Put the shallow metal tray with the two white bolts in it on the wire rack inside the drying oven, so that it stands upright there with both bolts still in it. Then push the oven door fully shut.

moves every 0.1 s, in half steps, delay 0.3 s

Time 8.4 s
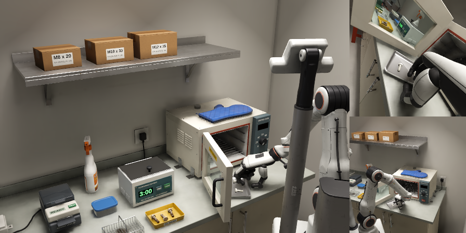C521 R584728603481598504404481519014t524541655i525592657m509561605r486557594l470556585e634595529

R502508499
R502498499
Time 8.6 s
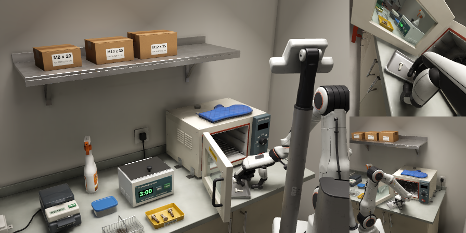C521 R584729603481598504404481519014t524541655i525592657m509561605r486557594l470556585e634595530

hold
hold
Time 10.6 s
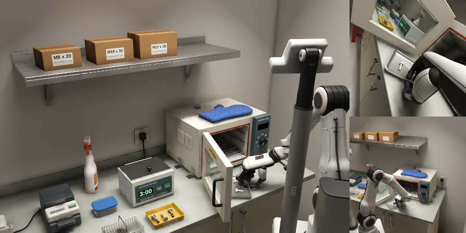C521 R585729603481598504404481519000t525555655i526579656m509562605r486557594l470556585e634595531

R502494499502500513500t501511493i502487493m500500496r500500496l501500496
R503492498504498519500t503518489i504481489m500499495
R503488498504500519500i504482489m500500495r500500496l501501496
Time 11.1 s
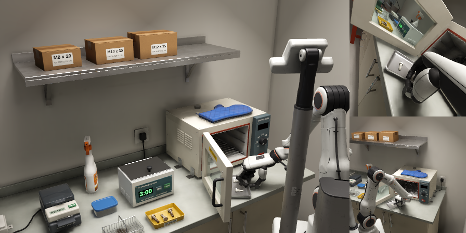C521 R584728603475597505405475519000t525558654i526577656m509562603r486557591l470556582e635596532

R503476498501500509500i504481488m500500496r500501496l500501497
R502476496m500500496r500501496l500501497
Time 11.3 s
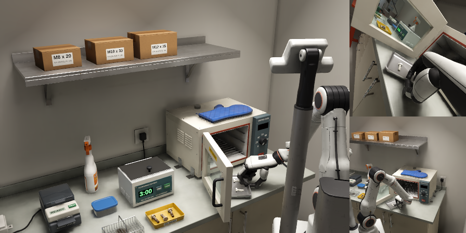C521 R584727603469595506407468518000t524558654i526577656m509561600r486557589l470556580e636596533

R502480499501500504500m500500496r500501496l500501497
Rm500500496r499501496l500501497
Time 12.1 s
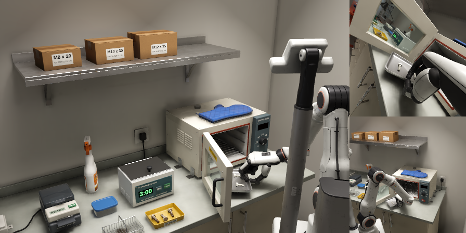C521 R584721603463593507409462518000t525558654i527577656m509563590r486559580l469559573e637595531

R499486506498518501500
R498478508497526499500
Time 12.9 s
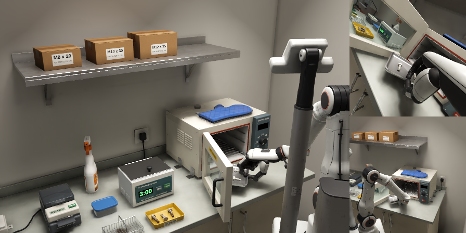C521 R583716607465593515418463544000t525558654i527577656m509564589r486560580l469559572e635591517

R489478522505532504500
R487482531504532502500
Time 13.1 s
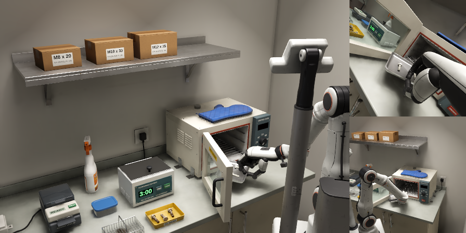C521 R582713610466592519425462554000t525558654i527577656m509564589r486560580l469559572e635591512

R484486537503532501500
R480490545501530502500
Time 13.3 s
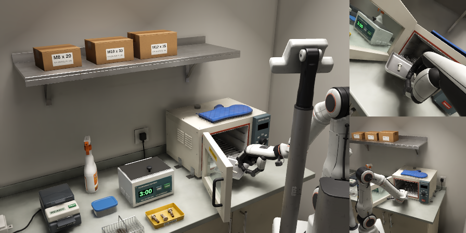C521 R581711612468592524433461562000t525558654i527576656m509564589r486560580l469559572e635590508

R478492549501526502500
R475494551502522499500
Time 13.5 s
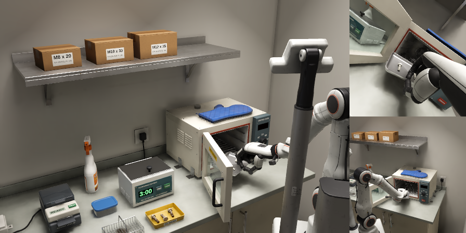C521 R580709616471592528441460570000t525558654i527576656m509564589r486560580l469559572e635590507

R471494554502520499500
R467496559503518501500
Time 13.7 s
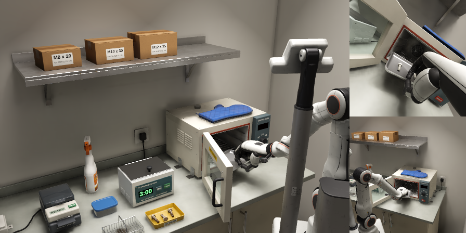C521 R578709622474592530449460576000t525558654i527576656m509564589r486560580l469559572e634590509

R465498563503516501500
R461498568503514501500
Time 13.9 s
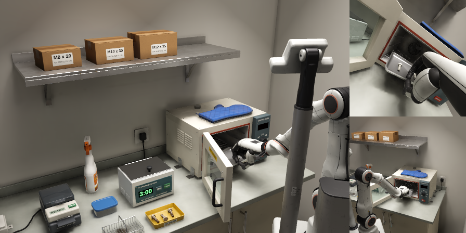C521 R575708627477592532455461580000t525558654i527576656m509564589r486560580l469559572e632591513

R458496570503510501500
R463496562503506501500
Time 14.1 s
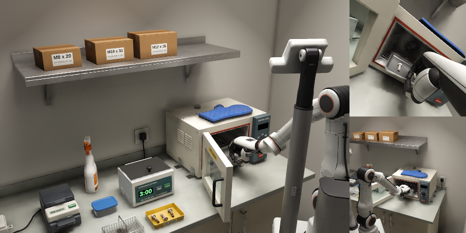C521 R571708634479592533460461583000t525558654i527576656m509564589r486560580l469559572e629592518

R469496550
R475498541504502499500
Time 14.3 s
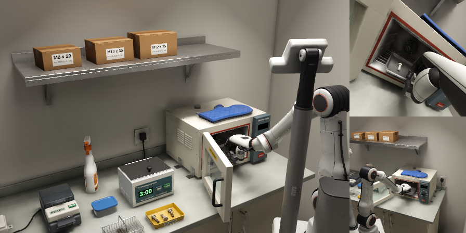C521 R567709642480592534465461585000t525558654i527576656m509564589r486560580l469559572e626594524

R481500532
R489502520498500497500
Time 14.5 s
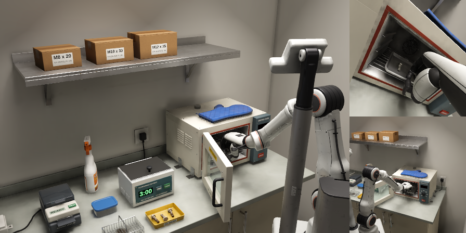C521 R562709648481592534466461586000t525558654i527576656m509564589r486560580l469559572e623595529

R495502511492500496500
R498500504493500497500
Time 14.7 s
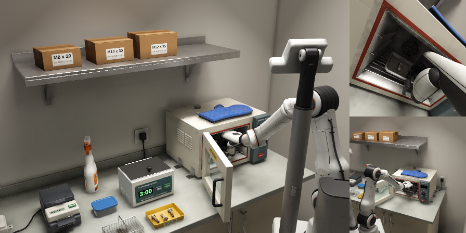C521 R560709652482592534466461586000t525558654i527576656m509564589r486560580l469559572e621597532

R500502500495500496500t504519490i504481487r500501499
hold
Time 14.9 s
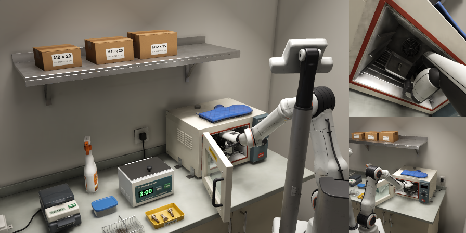C521 R559710654483593532466464587000t525558654i527576656m509564589r486560580l469559572e621597533

hold
hold
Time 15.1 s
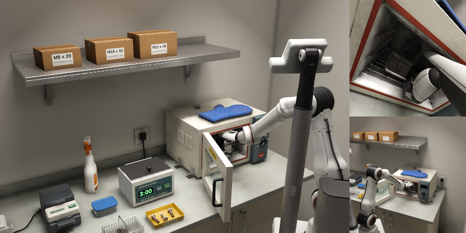C521 R559711654484594529465467588000t525558654i527576656m509564589r486560580l469559572e620598533

Rt503512494i503487492
R503498498t501503499i501497499
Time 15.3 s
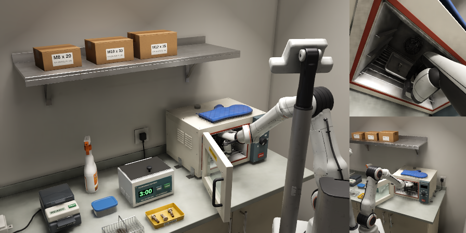C521 R559711654485595529465468588000t524558654i526577656m509564589r486561579l469559572e620598534

R503500498t500499500i500501500
Rt499498500
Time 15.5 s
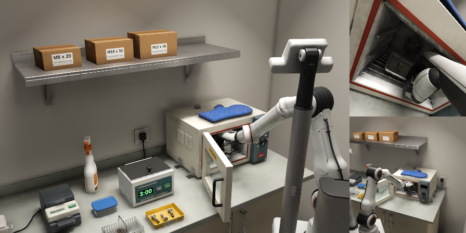C521 R559711654485595529465468588000t525558654i527576656m509564589r486561579l469559572e620598534

Rt499498499i499502499
Rt500498499i499502499
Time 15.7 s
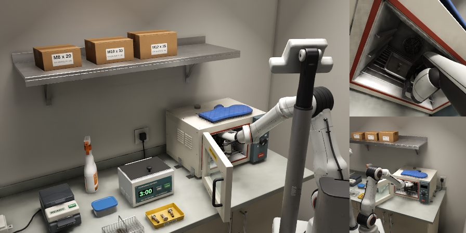C521 R559711654485595529465467588000t525557655i527577657m509564589r486561579l469559572e620598534

Rt500495500i499505500m500499504r500499502l500499502
Rm500499508r500495505l501496504
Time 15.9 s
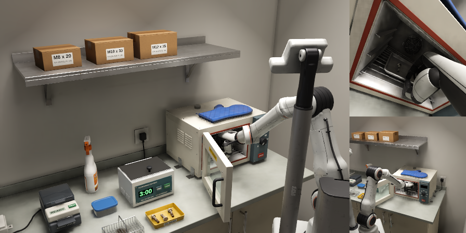C521 R559711654485594529465467588000t524555654i527578657m509564589r486561579l469559572e620598534

Rm500499508r500497508l501497507
Rm500501506r500499505l501499505
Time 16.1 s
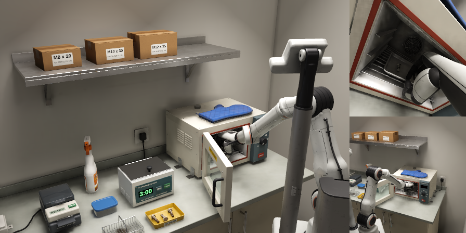C521 R559711654485594529465467588000t524553654i526581656m509564590r486560580l469559573e620598534

Rt500497500i499503500m499502505r500500503l501500503
R502496499t500493500i499506500m500500503r500500503l501500502
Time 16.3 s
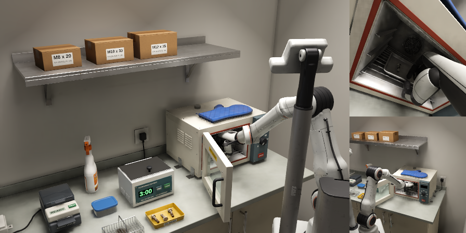C521 R559711654485594529465467588001t524551654i526583657m509563596r486557585l469556577e620598534

R502494499m500500503l500500502
R502492499504500502500m500500503r500500503l500500502
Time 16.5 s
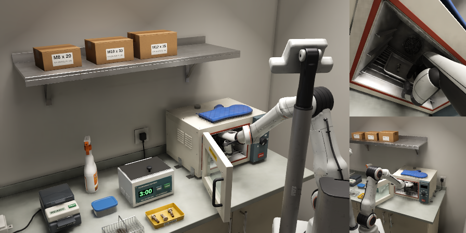C521 R559711654485595529465467588003t524550654i525584657m509564599r486557587l469556579e620598534

R502490496511500505500m500500503r500500503l500500503
R504488492516500509500r500500503
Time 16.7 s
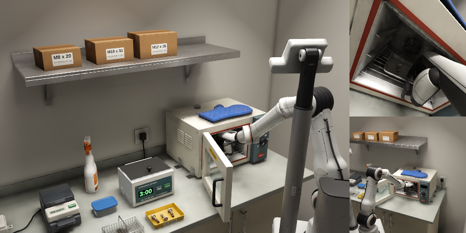C521 R559711654485595529465467588010t524545654i525589657m509563601r486557589l470556580e620598533

R507486488518500512500m500499502r500500503l501500502
R512488479518500512500l501500502
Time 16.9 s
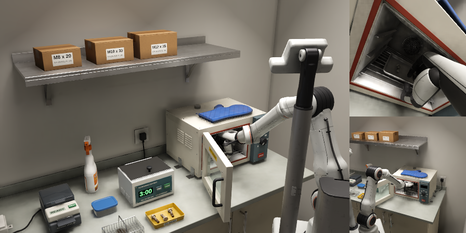C521 R559710654484593532466464587012t524543654i525590657m509563603r486557591l469556582e621597533

R521490466516500509500
R533490446512500507500m500499501
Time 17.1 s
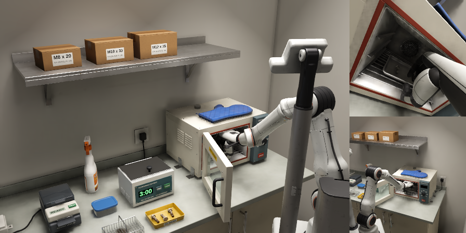C521 R559708654480590539467457584012t524543654i525590657m509563604r486557593l469556584e621597532

R542490430509500506500
R548488418505500504500
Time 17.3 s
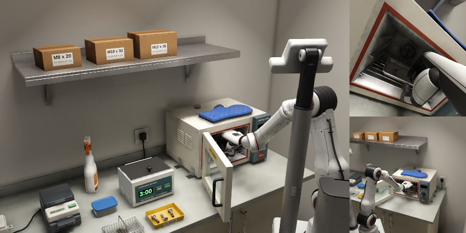C521 R561707651477587544469450581011t524543654i525590657m509562605r486557594l470555585e622596529

R547488420501500502500
R540486431500500500500
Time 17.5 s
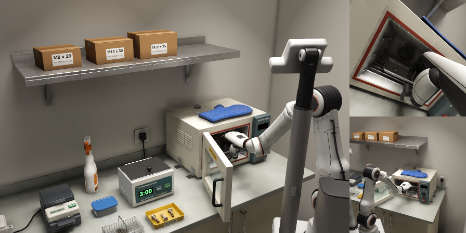C521 R565706643475584548470446579011t524543654i525590657m509562605r486557594l470556585e625594524

R528488452
R515494475
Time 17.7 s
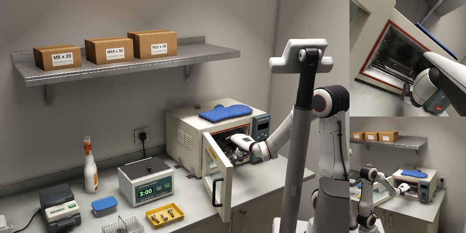C521 R570704635474583549471445578011t524543654i525590657m509561605r486557594l470556585e629592516

hold
hold
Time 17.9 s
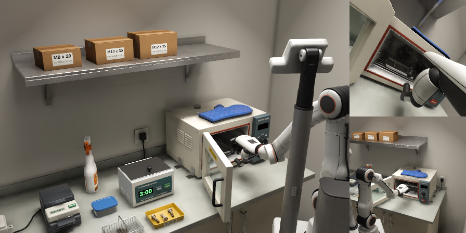C521 R573703629474583549471445578011t524543654i525590657m509561605r486557594l470556585e632591510

hold
Rt502501501i500502501
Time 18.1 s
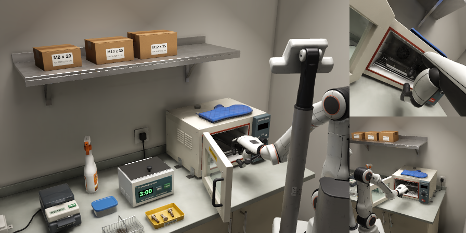C521 R574703628474583549471445578011t524543654i525590657m509561605r486557594l470556585e632590509

Rt525513503i498520508m499500512r499500503
Rt554536496i500561510m497525554r498504534l501497510
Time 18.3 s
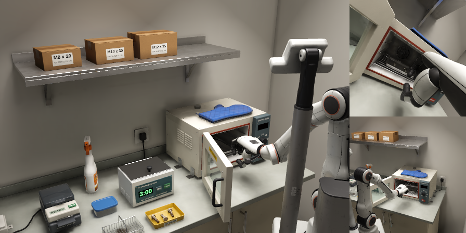C521 R574703628474584548471446579011t524543654i525590657m509561605r486557594l470556585e632590509

Rt562560478i503590492m494593570r493551573l493517547
Rt540573459i510580477m498639531r488626553l480570560
